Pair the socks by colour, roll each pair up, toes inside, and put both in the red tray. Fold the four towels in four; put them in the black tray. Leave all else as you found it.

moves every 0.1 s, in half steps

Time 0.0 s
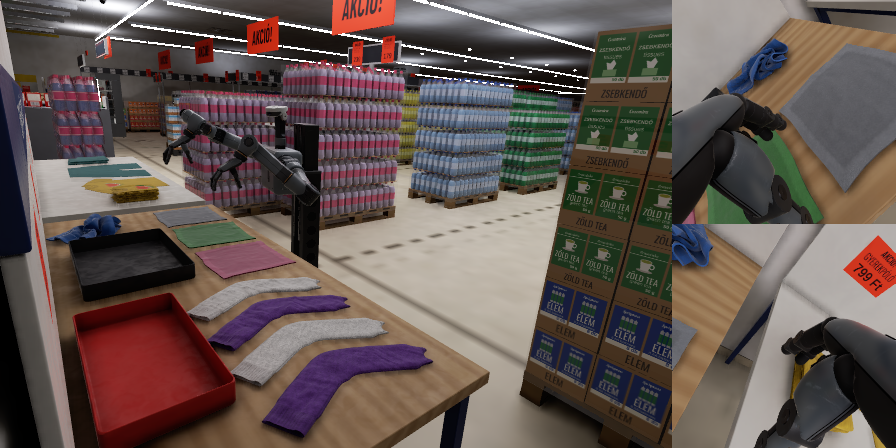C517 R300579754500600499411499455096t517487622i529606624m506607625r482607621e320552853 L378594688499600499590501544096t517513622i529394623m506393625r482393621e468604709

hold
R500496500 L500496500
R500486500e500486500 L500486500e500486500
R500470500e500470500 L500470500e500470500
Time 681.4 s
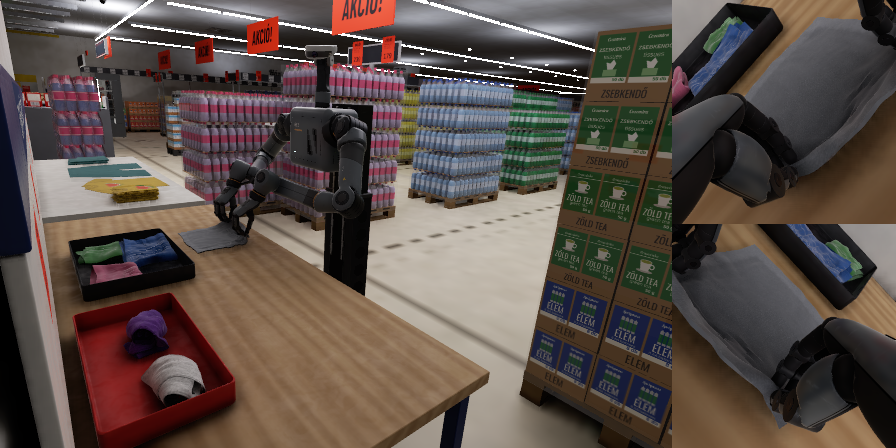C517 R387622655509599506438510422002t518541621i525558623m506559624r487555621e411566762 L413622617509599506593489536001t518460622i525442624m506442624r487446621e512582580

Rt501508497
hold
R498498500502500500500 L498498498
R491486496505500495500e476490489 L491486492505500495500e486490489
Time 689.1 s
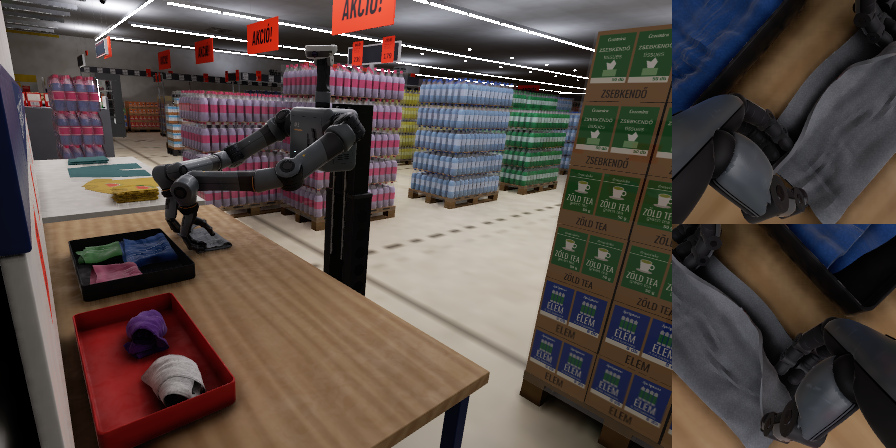C517 R354623632558570542461569439042t516517624i526576625m506576625r485576621e382562703 L382623593558570542570431518042t517482624i526424625m506424625r485424621e460561587

R489498492492500511500t501498500i500502500m500502500r500502500 L489496494492500511500t500502500i500498500m500498500r500498500
R488496491491500512500t500498500 L488496491491500512500
R489496492491500512500t500498500i500502500m500502500r500502500 L488496489491500512500t500502500i500498500m500498500r500498500
R489496492491500512500i500502500 L489498492491500512500t500502500
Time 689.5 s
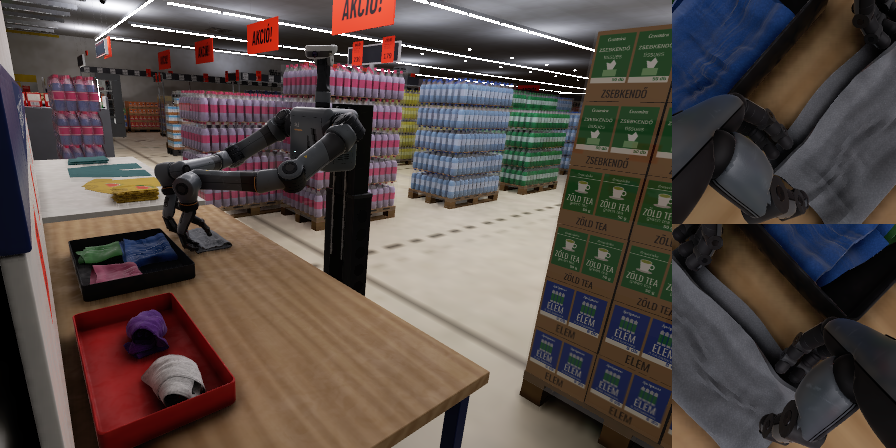C517 R352623630551578537455561435046t517516624i526578625m506578625r485578621e382563706 L379623591551578537576439523046t517484624i526422625m506422625r485422621e462562585

R489496494491500512500t500498500i500502500m500502500r500502500 L489496494491500512500t500502500i500498500m500498500r500498500
R487494493489500514500m500501500 L489494492489500514500
R489492492489500514500t500498500i500502500m500501500 L489490492489500514500t500502500i500498500m500498500
R491488492489500514500i500501500m500501500r500501500 L491488494491500514500i500499500r500499500e518502483
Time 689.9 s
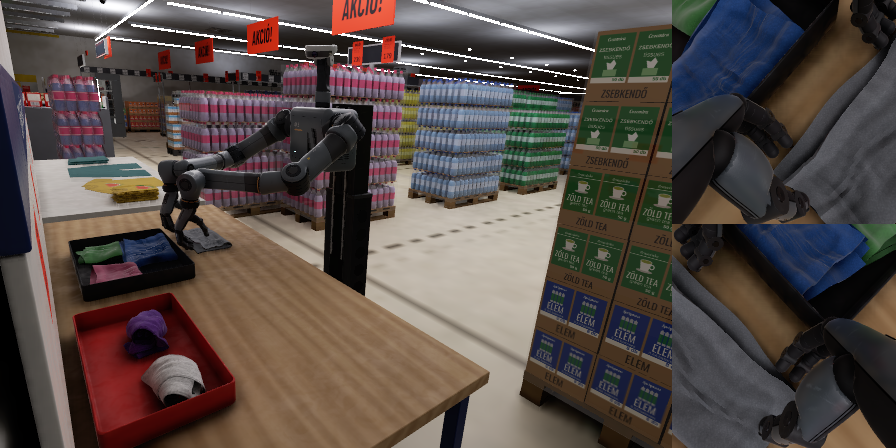C517 R349621628542585531449551431049t517514624i527580625m506580625r484580621e383563709 L376621589543585531582449527049t517486624i527420625m506420625r484420621e466564583

R491484494489500514500i500501500r500501500 L491486494491500514500t500502500i500499500r500499500
R493484494489500514500t500499500i500501500m500501500 L493484496489500516500i500499500
R496484497491500514500r500501500 L496482497489500516500r500499500
R500482500490500516500e501498533 L502482500489500514500
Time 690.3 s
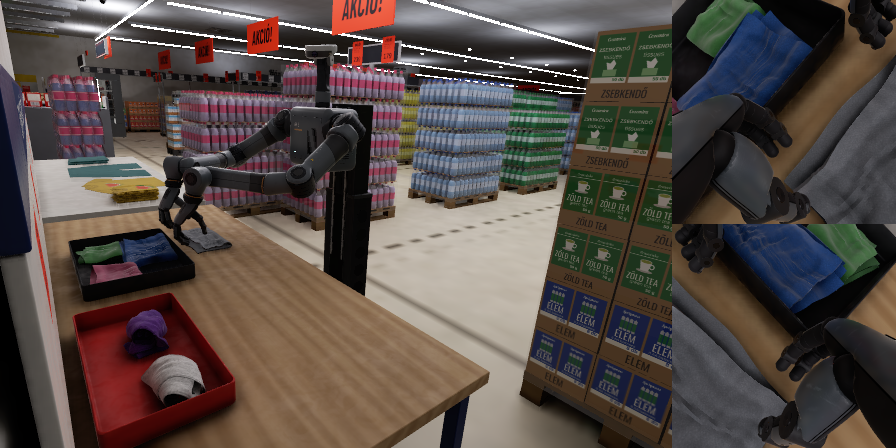C517 R347618626532591524444539427051t517513624i527581625m506581625r484581621e383564714 L374618588532592523587461531052t517487624i527419625m506419625r484419621e471565579

R505480503489500516500 L504480501489500514500
R509476506489500514500 L507476506489500514500
R511474508489500514500 L511474508491500514500
R512470511489500514500 L514472511491500514500
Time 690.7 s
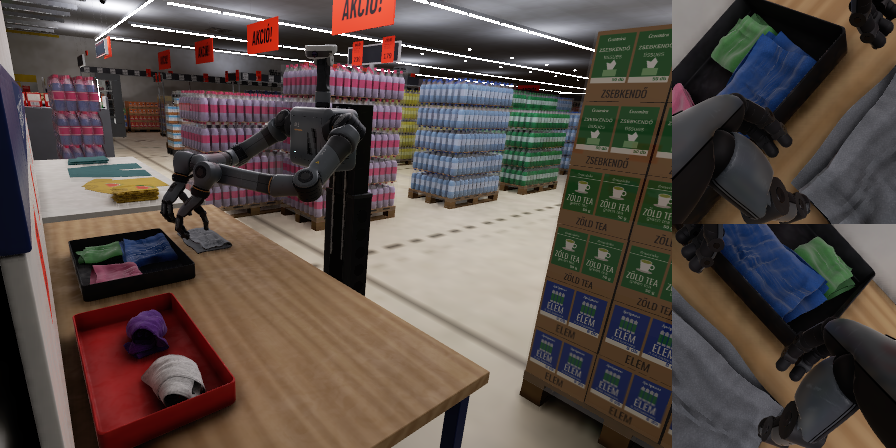C517 R348613627521596516440526424051t517513624i527581625m506581625r484581621e384564723 L376613589522596516590474534052t517487624i527419625m506419625r484419621e477567577

R514472511489500512500 L514472511491500514500
R511482506494500507500 L511482508
L504494503498500502500
hold
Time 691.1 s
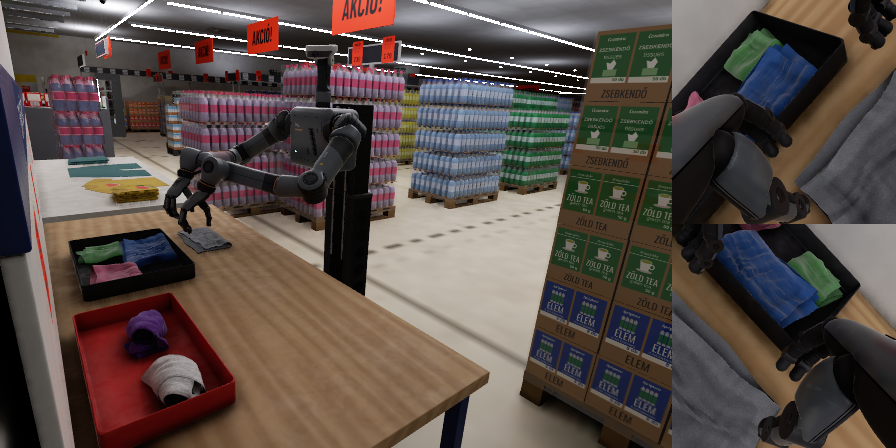C517 R350609629517598512439520423051t517513624i527581625m506581625r484581621e385564728 L378609590517598512592480535052t517487624i527419625m506419625r484419621e481568575

R498502500
hold
hold
hold
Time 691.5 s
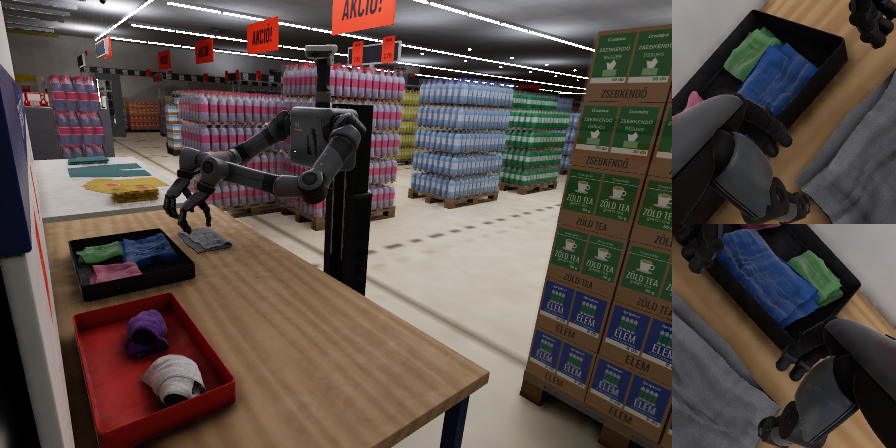C517 R350609629517598512439520423051t517513624i527581625m506581625r484581621e385564728 L377610590517598512592480535052t517487624i527419625m506419625r484419621e481568575

R500500502
L500500500
hold
hold
R503504505497486505500 L527498479497506504500
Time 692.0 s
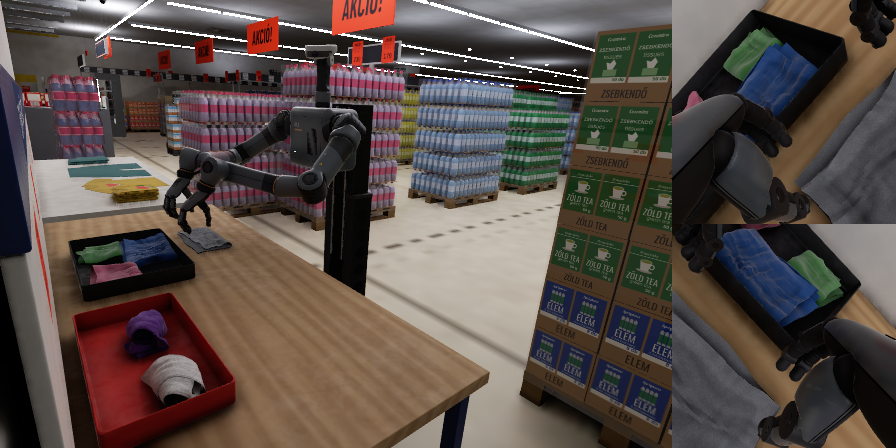C517 R350610629517598512439520423051t517513624i527581625m506581625r484581621e385564728 L377610590517598512592480535052t517487624i527419625m506419625r484419621e481568575

R507508507494474509500t500499500i500501500m500501500r500501500 L554496458494514507500
R512510509494472509500 L565496450494518507500
R513510507494472507500 L565496450494516507500
R509512508494470507500 L561498451494516507500
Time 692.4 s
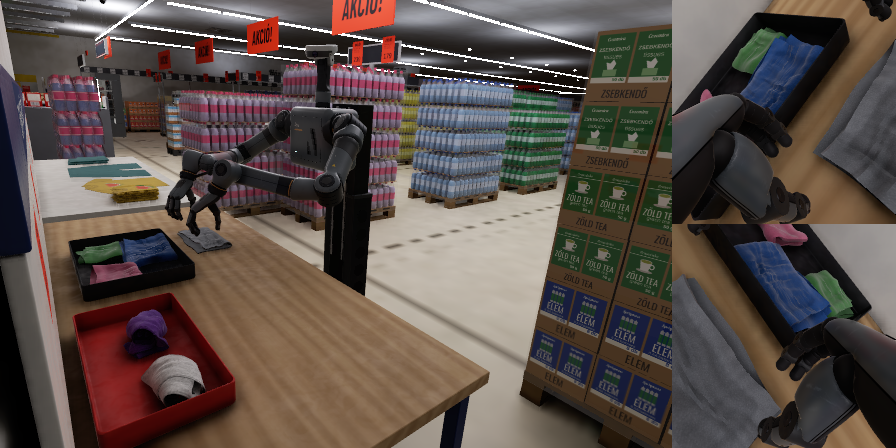C517 R352612630508599511455513412053t517512624i527581625m506582625r484582621e386563733 L390609580512599506596487525052t517487624i527419625m506419625r484419621e497569569

R507512507493470507500t500499500m500501500 L557498453496516507500e577482473
R506512509493472505500 L556498454496516507500
R507510507493472503500i500501500r500501500 L558498455496516507500
R507510506493470503500 L556498454498516508500
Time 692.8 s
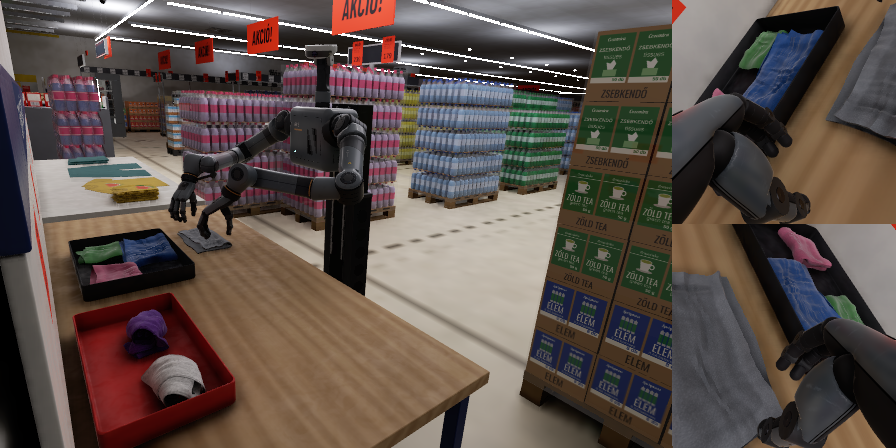C517 R353614632502600507475507403054t517512624i527582625m506582625r484582621e387562737 L402609569507600501599493513052t517487624i527419625m506419625r484419621e513565564

R507510506496472501500 L554498454498518508500
R507512506496472499500 L552500456499518506500
R507512506496472499500t500499500m500501500 L552502458501516506500
R507512506498470502500 L552500458501516506500
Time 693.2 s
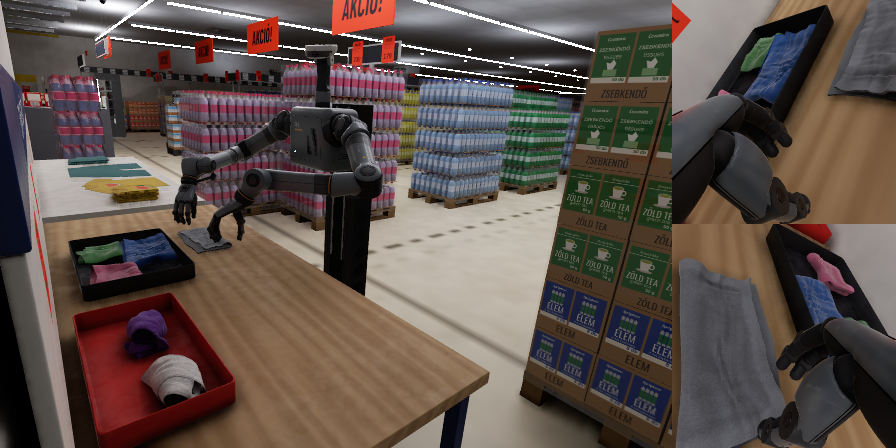C517 R354617633500600504497504400054t517511624i527582625m506582625r484583621e387560738 L414609559501600500600499500052t517487624i527419625m506419625r484419621e528558562

R507510506498470502500 L550500457501516506500
R507510504498472500500 L549502459501516506500
R507512504498472498500i500501500r500501500 L549504459501516506500
R506512501496472497500 L547504459503518507500
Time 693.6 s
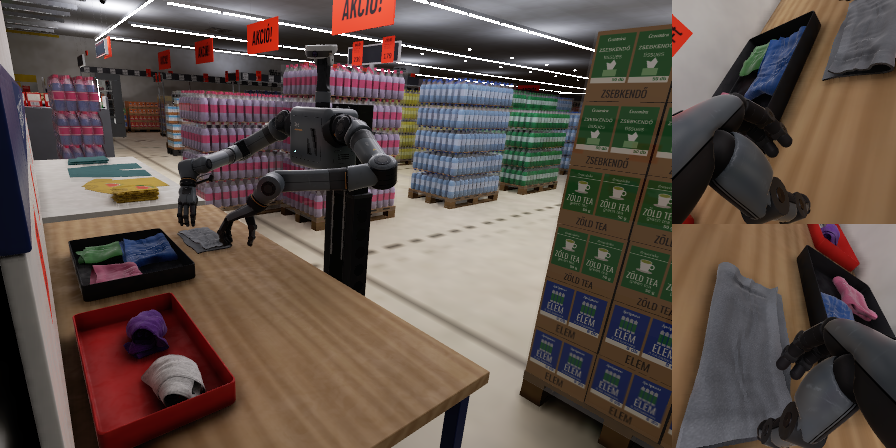C517 R356619634499600502519502402055t516511624i527582625m506583625r484583621e385559736 L425609551496600500599504487052t517487624i527419625m506419625r484419621e538550561

R506512501496472499500 L547502459503518507500
R508512502498470500500 L547502461501518506500
R507512504500470500500t500499500m500501500 L545504462501518504500
R508510502500472500500 L545506462503518505500
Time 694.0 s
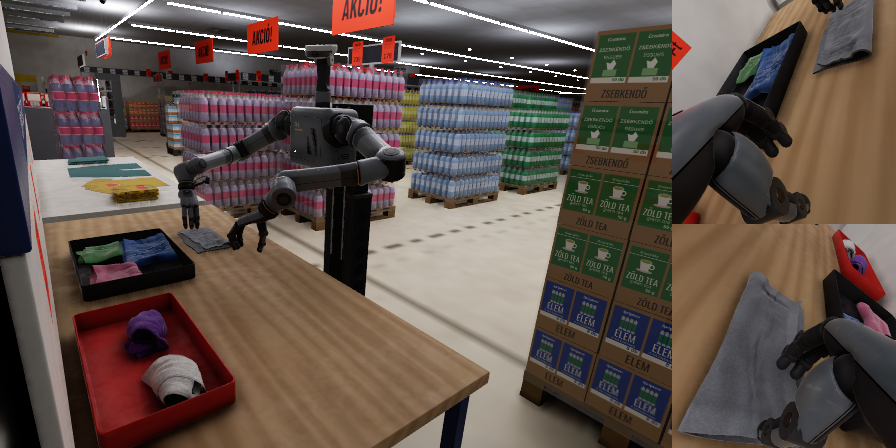C517 R357622634499600500541501409056t516511624i527583625m506583625r484583621e384560733 L435610542491600502596509474052t517487624i527419625m506419625r484419621e543544562

R508512500498472500500 L542506464503518505500
R506512499498472498500 L540508465501518504500
R506510499500472498500 L537506467501516504500
R504506501500482500500 L522504480502510502500
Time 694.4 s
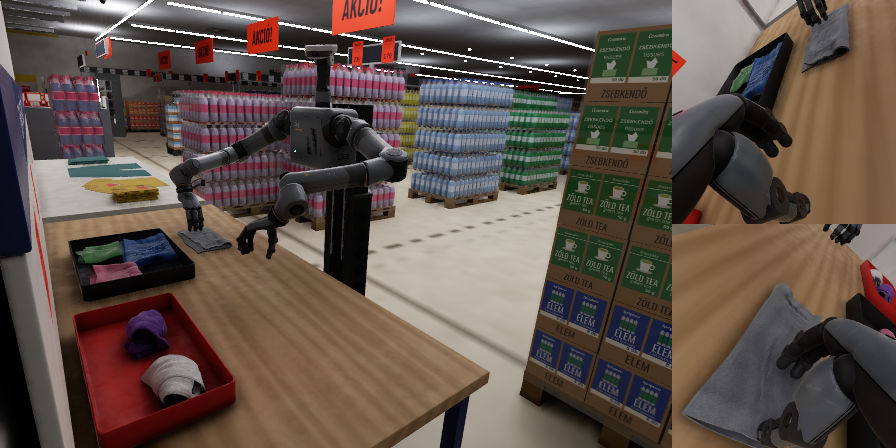C517 R359625634500600500559500420057t516510624i527583625m506584625r484583621e383560728 L443611534487599505591514462052t517487624i527419625m506419625r484419621e545545563

hold
L500498500
hold
hold
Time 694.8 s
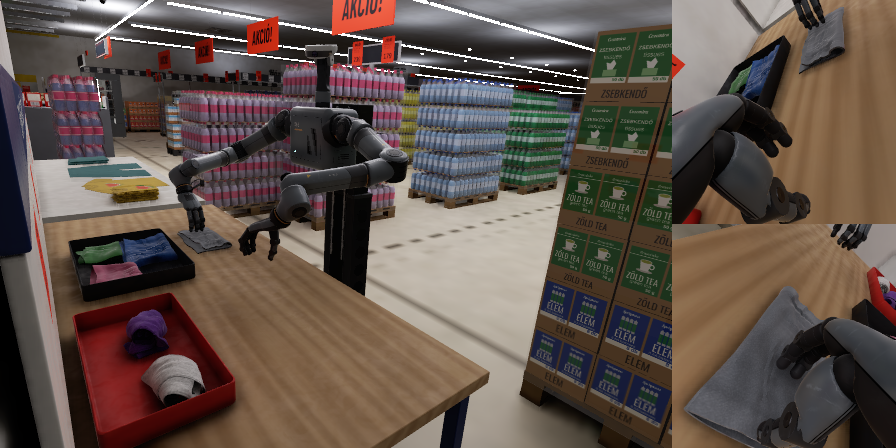C517 R359625634500600499561499421057t516510624i527583625m506584625r484583621e383561728 L444611533487599505591514460052t517487624i527419625m506419625r484419621e545546563

hold
hold
R498502498
hold
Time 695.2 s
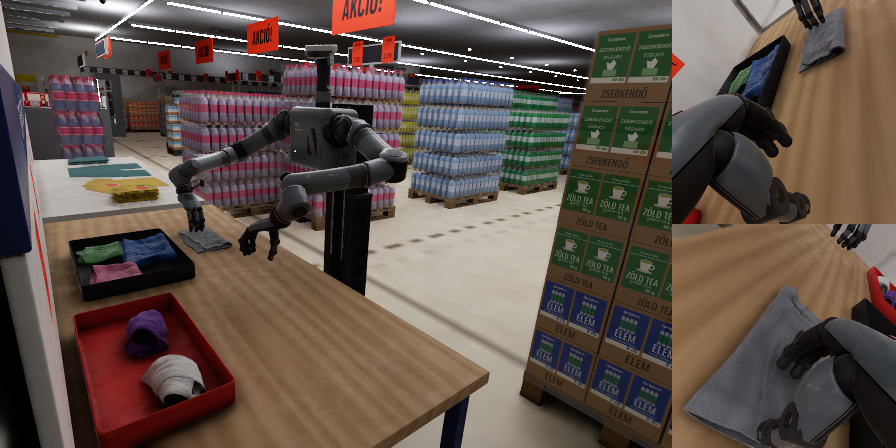C517 R359625634500600500561500421057t516510624i527583625m506584625r484583621e383561728 L444611533487599505591514460052t517487624i527419625m506419625r484419621e545546563

R500500500
hold
hold
R502504500502502500500
R502510500
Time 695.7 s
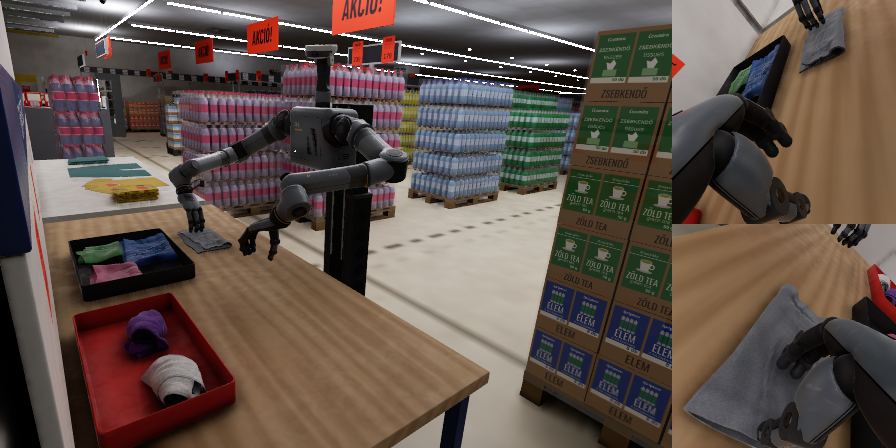C517 R359626634500600500561500421057t516510624i527583625m506584625r484583621e383561727 L444611533487599505591514460052t517487624i527419625m506419625r484419621e545546563

R502512498500502500500
R502512498
R502510500
R500508502
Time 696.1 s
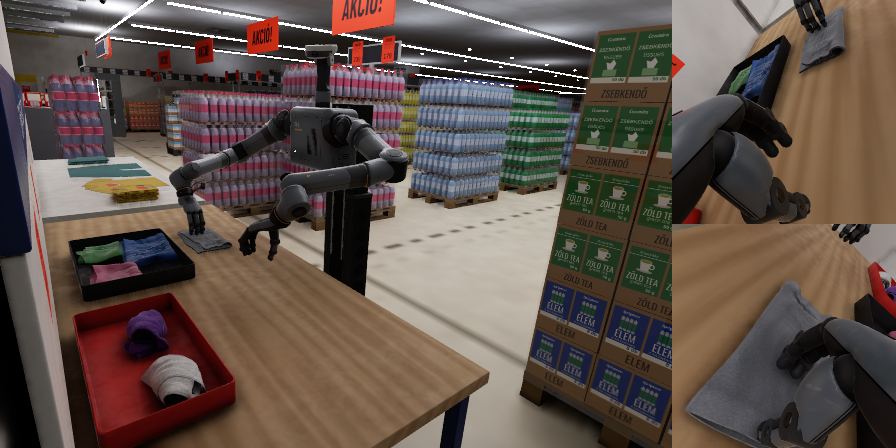C517 R359628634500600500560500420057t516510624i527583625m506584625r484583621e384562727 L444611533487599505591514460052t517487624i527419625m506419625r484419621e545546563

R500508500
R500508500
R500508500
R500506500
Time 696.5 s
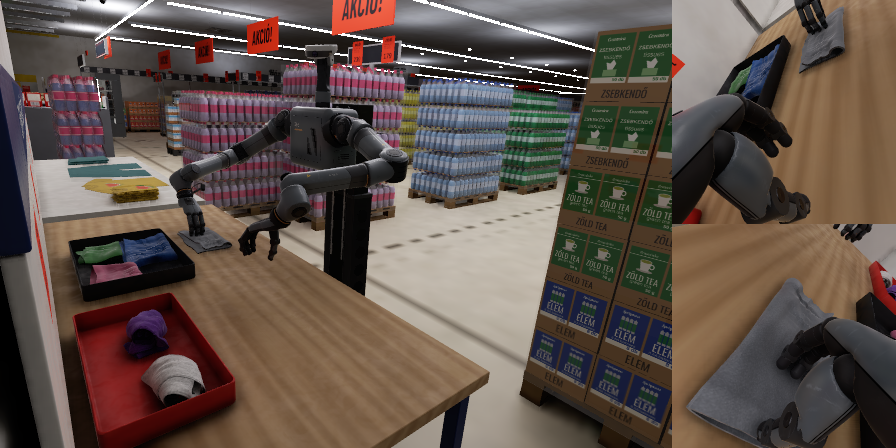C517 R359630634500600500560500420057t516510624i527583625m506584625r484583621e384562727 L444611533487599505591514460052t517487624i527419625m506419625r484419621e545546563

Ri500501500
R500504500
Rt501499500
hold
R500504500500502500500t500502500i500499500m500498500r500498500
Rt500506500i500497500r501494500
Rt501512499i499493500m500497500
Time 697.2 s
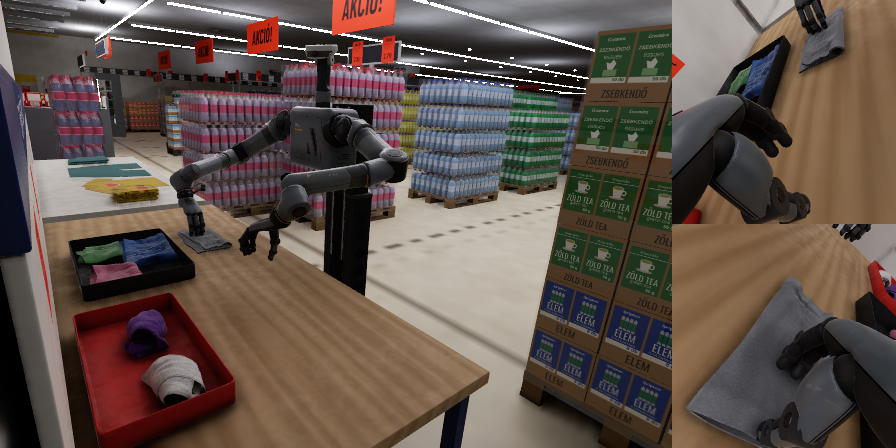C517 R359630634500600500560500420055t517511624i527582624m506583624r484582621e384562727 L444611533487599505591514460052t517487624i527419625m506419625r484419621e545546563

R500504502t501517498i499491499m500495499
Rt501515498i499491499m500494499r500496500
Ri499492500m500494500r500495500
Rt500504500m500495500r501494500
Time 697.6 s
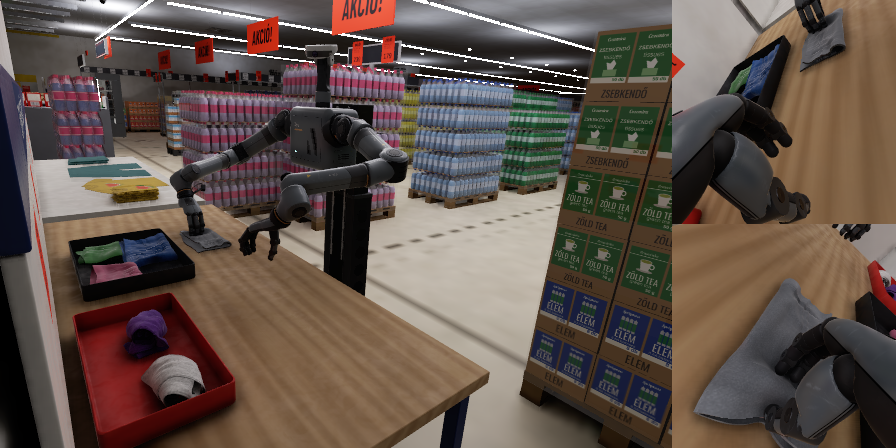C517 R359630634500600500560500420032t518526622i526574624m506577624r485576621e384563727 L444611533487599505591514460052t517487624i527419625m506419625r484419621e545546563

Rt500500501r501494500
Rt500499501m500497501r500495500
Rt500497501i500499500r500498500
Rt499495501i500501500m500499501r500502500
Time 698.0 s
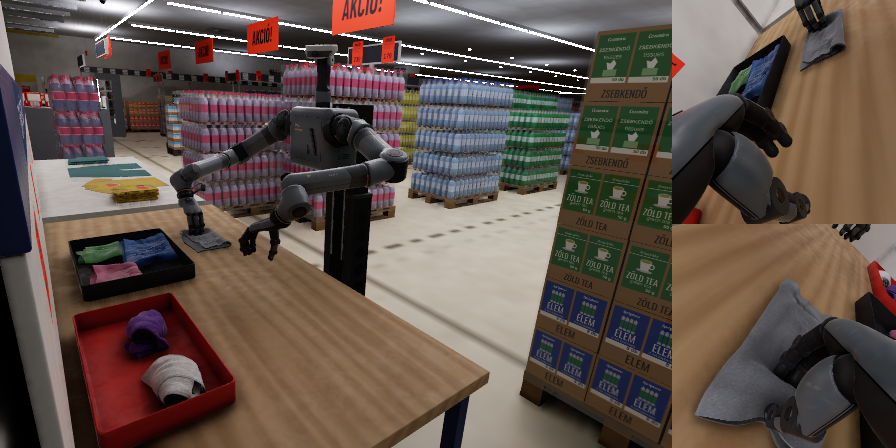C517 R360630634500600500560500420030t517526623i526571625m506574625r485570621e384563727 L444611533487599505591514460052t517487624i527419625m506419625r484419621e545546563

Rt499495501m500498500
Rt499498501i500498500m500497500r500499500
Rt500502500i500498500m500499500r500495500
Rt501509498i500495499m500497499
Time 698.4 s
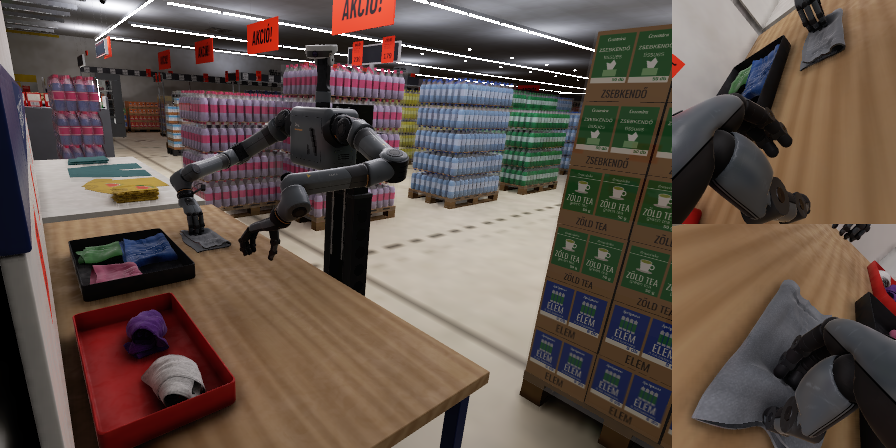C517 R360630634500600500560500420031t517524624i526571625m506572625r485569621e384562727 L444611533487599505591514460052t517487624i527419625m506419625r484419621e545546563

Rt501516496i499492498m500495498r500496500
Ri499492498
Rt501511498
Ri500496499m500498500r500498500
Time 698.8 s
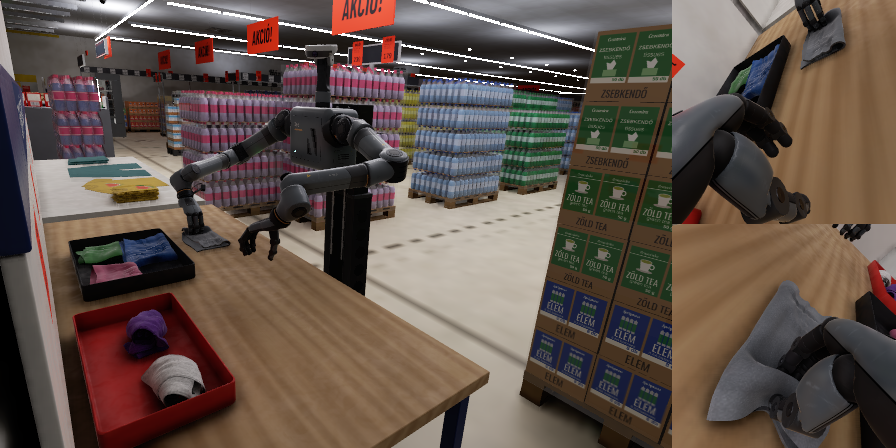C517 R359630634500600500560500420014t518536621i525565623m506568623r486566621e384563727 L444611533487599505591514460052t517487624i527419625m506419625r484419621e545546563

Rt501505499i500495500m500497501
Rt501506498m500497500r500498500
Ri500494499m500496500r500498500
Rt501507498r500497500
Ri500494499m500497500
hold
Rt501508498m500497500r500498500
Ri500494498m500496499
Rt501509497r500498500
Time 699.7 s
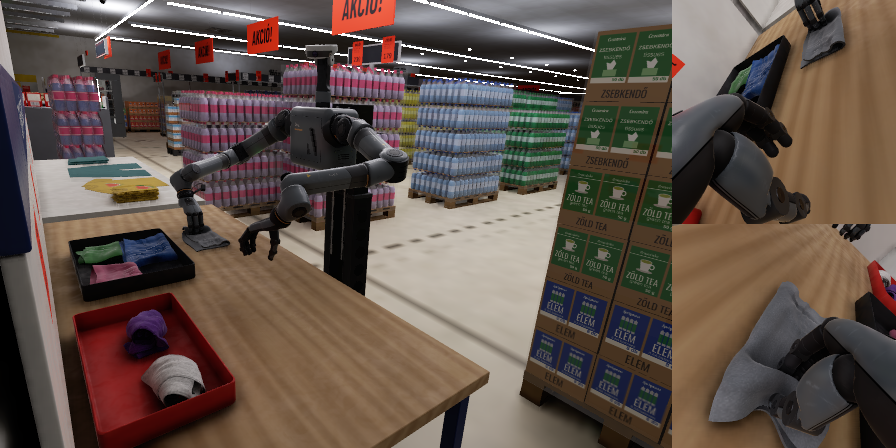C517 R359630634500600500560500420009t518537622i525562624m506564624r486561621e384562727 L444611533487599505591514460052t517487624i527419625m506419625r484419621e545546563

Ri499493498
hold
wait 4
R500496500504500503500
R502486498505500503500
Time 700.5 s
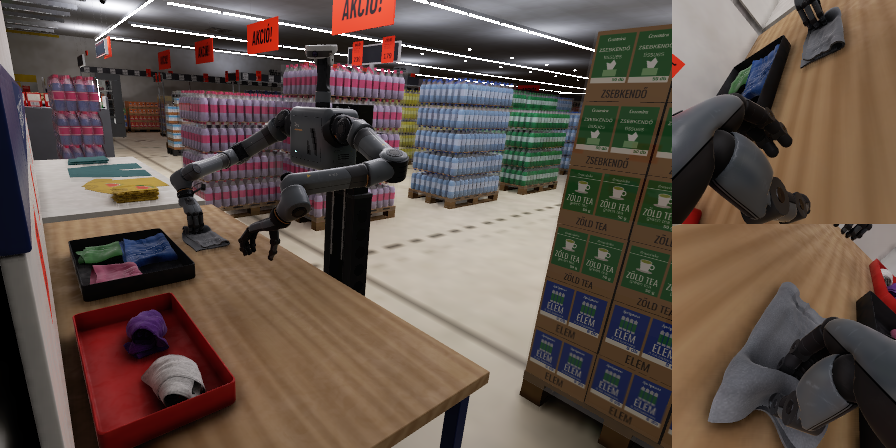C517 R360629634499600501560502420009t518537622i525561624m506564624r486560621e384562727 L444611533487599505591514460052t517487624i527419625m506419625r484419621e545546563

R503482496505500503500r500499500
R501480496505500503500t501509497e490484500
R503478496505500505500
R503478496505500505500
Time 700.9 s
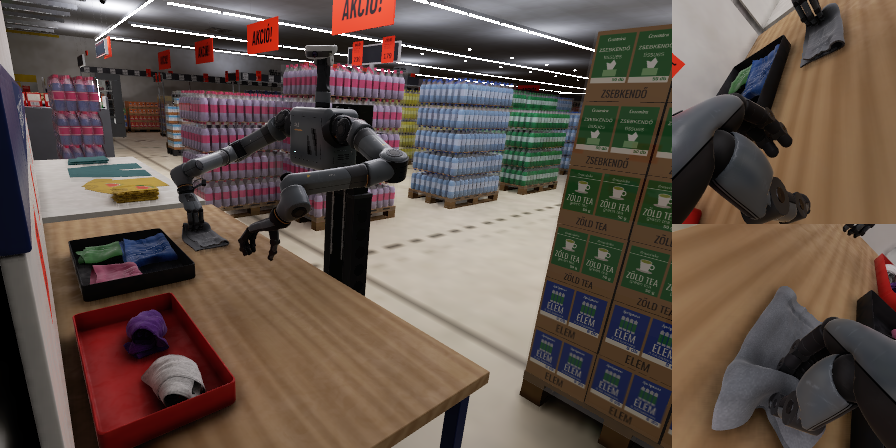C517 R360625633496600505559507420008t518538622i525561624m506563623r486559621e382559727 L444611533487599505591514460052t517487624i527419625m506419625r484419621e545546563

R503480496505500503500m500497499
R503482496505500503500
R500488498
hold
